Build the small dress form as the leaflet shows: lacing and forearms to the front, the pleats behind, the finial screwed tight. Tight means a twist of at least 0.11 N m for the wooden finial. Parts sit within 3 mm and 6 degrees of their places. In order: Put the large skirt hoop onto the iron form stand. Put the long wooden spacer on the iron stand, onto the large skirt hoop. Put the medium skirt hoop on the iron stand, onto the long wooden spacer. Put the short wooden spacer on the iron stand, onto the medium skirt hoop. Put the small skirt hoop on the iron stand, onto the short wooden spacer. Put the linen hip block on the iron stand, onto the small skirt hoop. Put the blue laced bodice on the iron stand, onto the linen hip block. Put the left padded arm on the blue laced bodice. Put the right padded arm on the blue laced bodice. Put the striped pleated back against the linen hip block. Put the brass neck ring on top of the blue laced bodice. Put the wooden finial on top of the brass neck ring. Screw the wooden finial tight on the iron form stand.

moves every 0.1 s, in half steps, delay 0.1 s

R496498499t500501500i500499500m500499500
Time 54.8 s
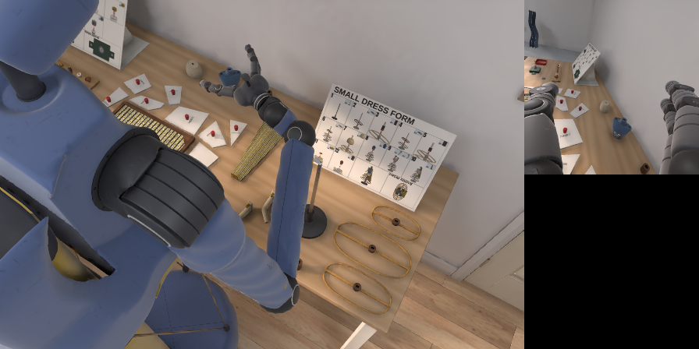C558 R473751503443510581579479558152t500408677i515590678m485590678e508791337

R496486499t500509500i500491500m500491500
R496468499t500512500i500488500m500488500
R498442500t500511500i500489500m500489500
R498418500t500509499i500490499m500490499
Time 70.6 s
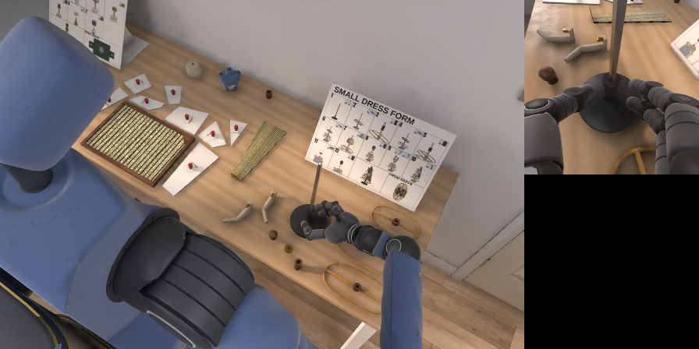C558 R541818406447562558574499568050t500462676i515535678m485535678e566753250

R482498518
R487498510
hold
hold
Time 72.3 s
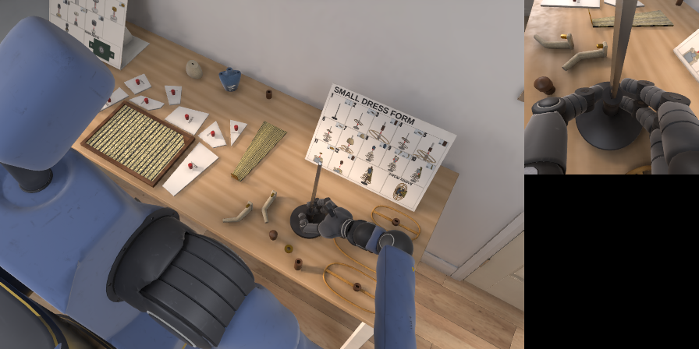C558 R537818410447562558574499568021t500478676i515522678m485521678e565756253

Rt500505500i500495500m500499500
Rt500505500i500495500
Rt500499500
Ri500495500
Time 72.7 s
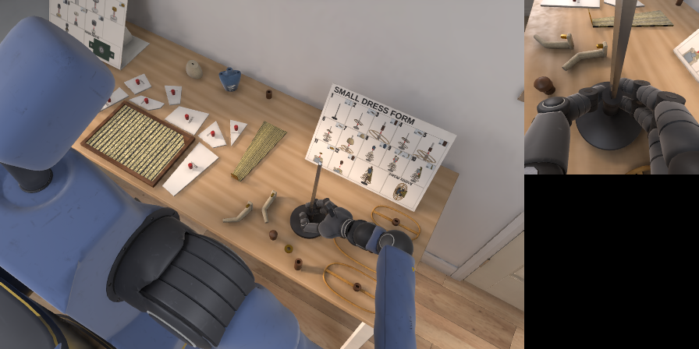C558 R537818410447562558574499568013t500482677i515516678m485520679e565756253

Ri500495500
Ri500495500
Ri500495500
Rt500505499i500497499m500496499
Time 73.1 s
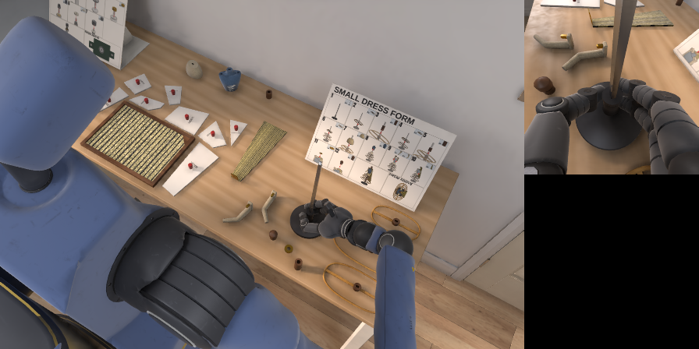C558 R538818410447562558574499568012t500481677i515511678m485520679e565756253

Rt500515493i500490495m500487495
Rt500525488i500484491m500480492
Rt500522489i500486493m500480492
R502496498t500524488i500487493m500477490
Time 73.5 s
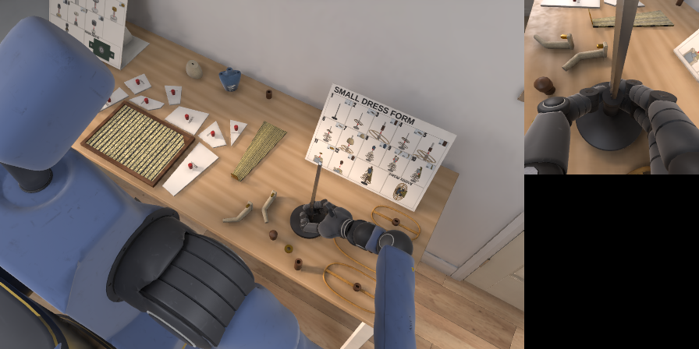C558 R537818410447562558574499568004t500485675i515505675m485518678e565756253

R509496495t500520489i500491495m500477490
R515494494t500521490i500490496m500476490
R521494495i500489495m500477490
R525494495i500489495
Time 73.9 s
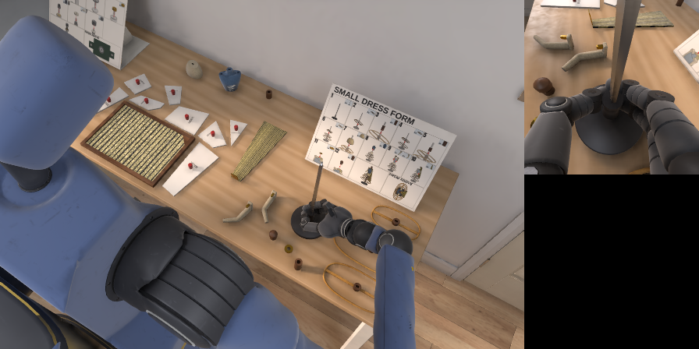C558 R537818410447561558574499568000t500489674i515500673m485516677e565756253

R527494497t500520490i500487494
R524496499
R522496501m500482492
R514496500
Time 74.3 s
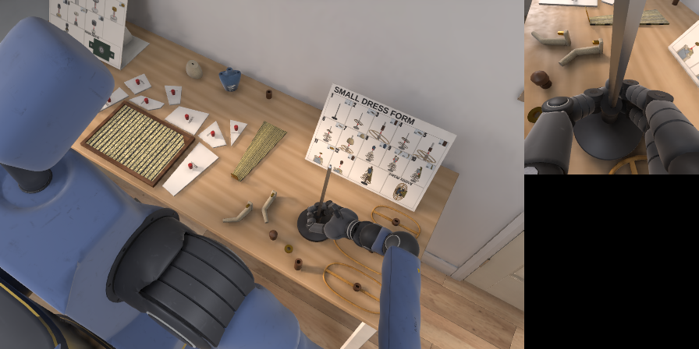C558 R542818409447561559574499568000t500492673i515500674m485508675e566755253

R510496499t500520490m500486494
Rt500520489i500486493
hold
Rt500521489
R498498500500500500500
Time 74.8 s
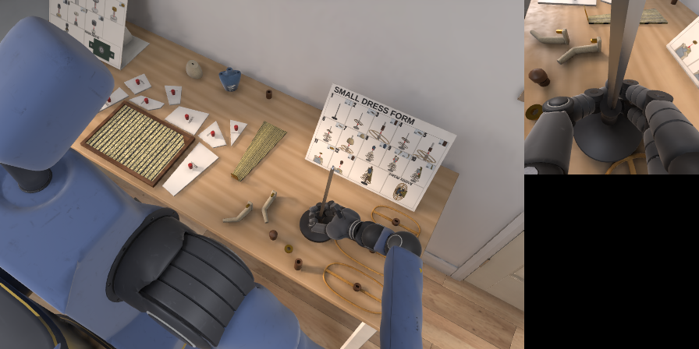C558 R543818409447561559574499568000t500492673i515500674m485507675e566754253

hold
hold
Ri500485493m500487494
R498496500500500500500t500520489
hold
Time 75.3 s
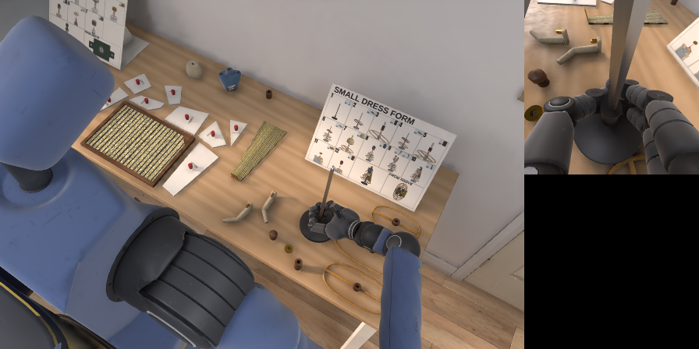C558 R543819409447561559574498567000t500493673i515501675m485505675e566755253

Ri500484492
Rm500487494
Rt500520489
R498498500
hold
Ri500483492
R498496498
Rt500519490i500485493m500489494
Rt500509496i500493497m500495498
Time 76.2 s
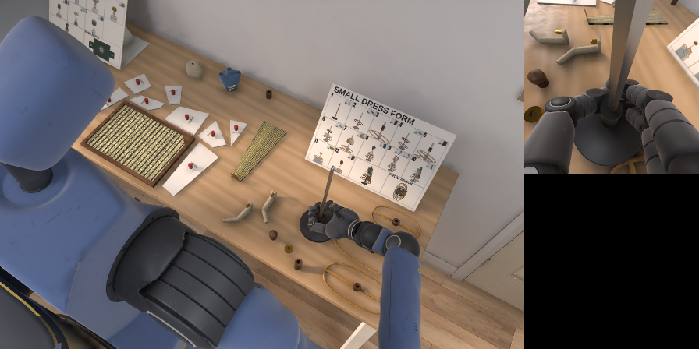C558 R542819410447561559574498567000t500493674i515501675m485504675e566755253

Rt500499500i500501500m500501500
Rt500498500i500502500m500502500
Rt500497499i500503499m500503499
Rt500492500i500512501m500509501
Rt500483501i500522502m500520502
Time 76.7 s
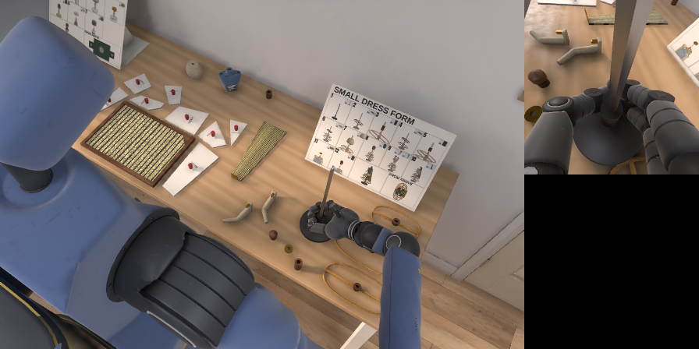C558 R543819409447561559574498567000t500490674i515503675m485507675e566755253

Rt500484502i500521503m500521503
Rm500513502
Rt500495501
Ri500503500
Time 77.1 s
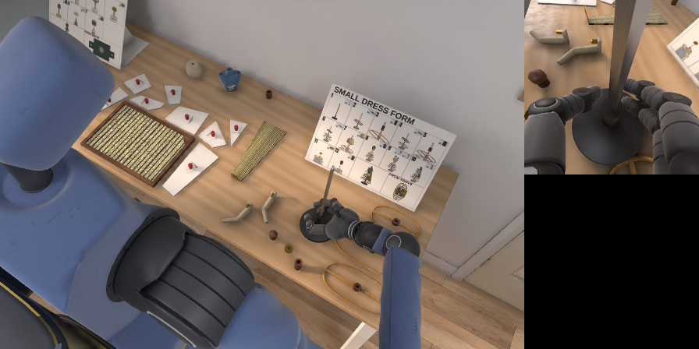C558 R543819409447561559574498567029t500474676i515524678m485526678e566755253

hold
Ri500501500
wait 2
R507490493498500500500
R520478482
R530466472498500500500
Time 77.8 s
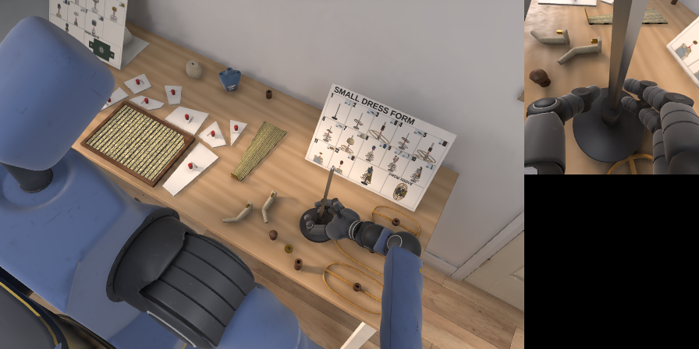C558 R544818409447561559574499567031t500473676i515526678m485526678e566754253

R533458464
R533454460
R534452458
R529454461
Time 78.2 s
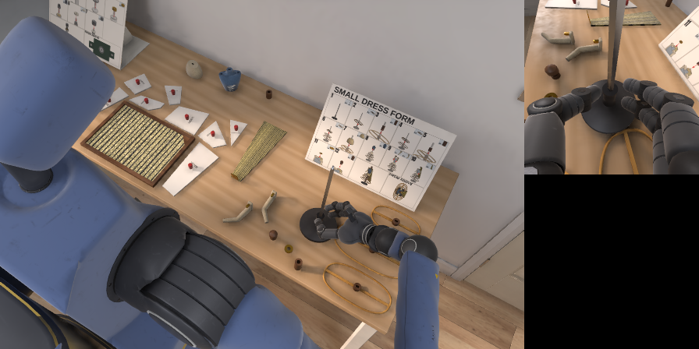C558 R551810401448562558574499567031t500473676i515526678m485526678e571747246

R522462469
R512476481
R505488493
hold
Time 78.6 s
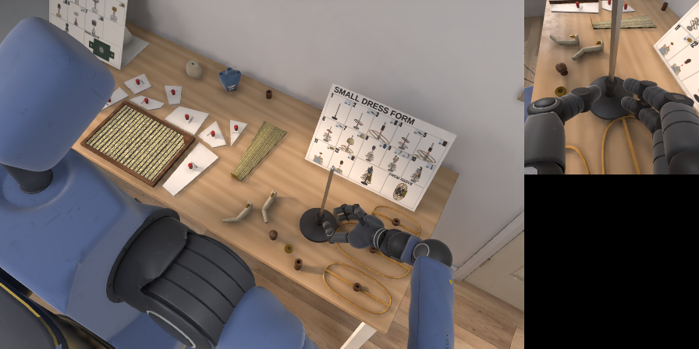C558 R556803395447562558574499567031t500473676i515526678m485526678e574739241

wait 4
R496498499
hold
hold
hold
B498502498
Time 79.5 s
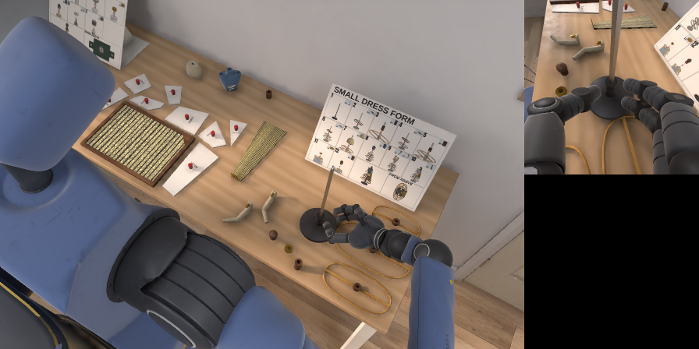C558 R556803395447562558574499567031t500473676i515526678m485526678e574739240

B493508494
B486515488
B480522482
B474529477
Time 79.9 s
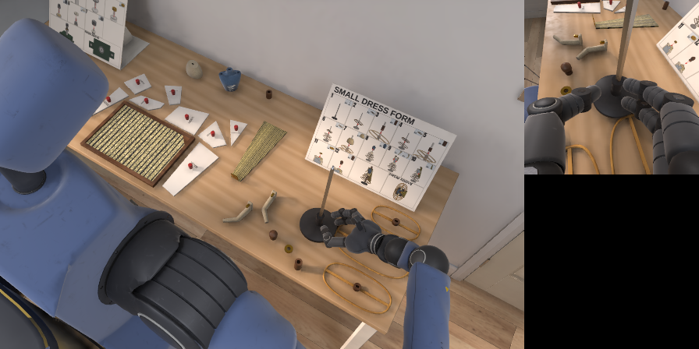C558 R552804391448562559575500566031t500473676i515526678m485526678e568739237

B468536472
B463541467
B459546463
B456550460
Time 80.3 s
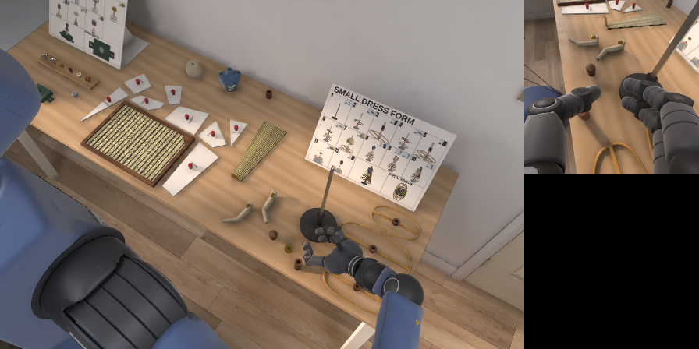C558 R537803376454562564581499559031t500473676i515526678m485526678e543739222

B454553458
B453553457
B452555456
B453554457
